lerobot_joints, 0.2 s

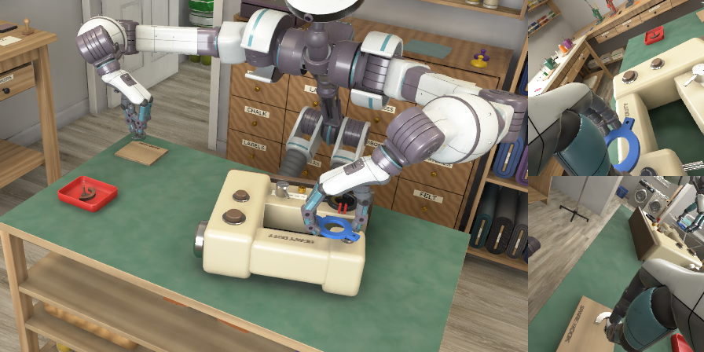R joints 103 77 -52 110 119 -82 -51, 606 -362 88, 1 0 -100, 9 100 0, 0, tips 21 47 153, 25 68 155, 9 55 80. L joints 140 51 -92 73 119 -71 -38, 874 312 168, 0 -1 -100, -51 86 -1, 65, tips 21 -12 153, 34 -97 155, 9 -97 155. Torso joints 278. Base. Camera 1873 537 874, -80 -31 -52, -41 91 8
{"right_j1.pos": 103.0, "right_j2.pos": 76.7, "right_j3.pos": -52.4, "right_j4.pos": 110.0, "right_j5.pos": 119.0, "right_j6.pos": -82.4, "right_j7.pos": -51.2, "right_grip.pos": 0, "right_thumb_x.pos": 21.4, "right_thumb_y.pos": 46.8, "right_thumb_z.pos": 152.7, "right_index_x.pos": 24.6, "right_index_y.pos": 67.9, "right_index_z.pos": 154.9, "right_middle_x.pos": 8.7, "right_middle_y.pos": 54.8, "right_middle_z.pos": 80.1, "left_j1.pos": 139.9, "left_j2.pos": 50.9, "left_j3.pos": -91.7, "left_j4.pos": 73.5, "left_j5.pos": 118.5, "left_j6.pos": -70.7, "left_j7.pos": -38.4, "left_grip.pos": 54, "left_thumb_x.pos": 21.2, "left_thumb_y.pos": -12.1, "left_thumb_z.pos": 153.3, "left_index_x.pos": 33.8, "left_index_y.pos": -97.3, "left_index_z.pos": 155.0, "left_middle_x.pos": 8.9, "left_middle_y.pos": -97.2, "left_middle_z.pos": 154.6, "t1.pos": 277.8, "forward.pos": 0.0, "left.pos": 0.0, "turn_left.pos": 0.0}

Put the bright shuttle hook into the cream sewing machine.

{"right_j1.pos": 108.2, "right_j2.pos": 74.0, "right_j3.pos": -50.7, "right_j4.pos": 108.3, "right_j5.pos": 120.5, "right_j6.pos": -87.8, "right_j7.pos": -47.2, "right_grip.pos": 0, "right_thumb_x.pos": 22.6, "right_thumb_y.pos": 55.0, "right_thumb_z.pos": 150.2, "right_index_x.pos": 25.8, "right_index_y.pos": 58.7, "right_index_z.pos": 151.8, "right_middle_x.pos": 8.7, "right_middle_y.pos": 55.8, "right_middle_z.pos": 78.1, "left_j1.pos": 139.8, "left_j2.pos": 50.9, "left_j3.pos": -91.7, "left_j4.pos": 73.4, "left_j5.pos": 118.6, "left_j6.pos": -70.7, "left_j7.pos": -38.4, "left_grip.pos": 42, "left_thumb_x.pos": 21.1, "left_thumb_y.pos": -24.2, "left_thumb_z.pos": 153.1, "left_index_x.pos": 33.1, "left_index_y.pos": -91.6, "left_index_z.pos": 154.5, "left_middle_x.pos": 8.9, "left_middle_y.pos": -91.4, "left_middle_z.pos": 153.6, "t1.pos": 278.7, "forward.pos": 0.0, "left.pos": -0.1, "turn_left.pos": 0.0}
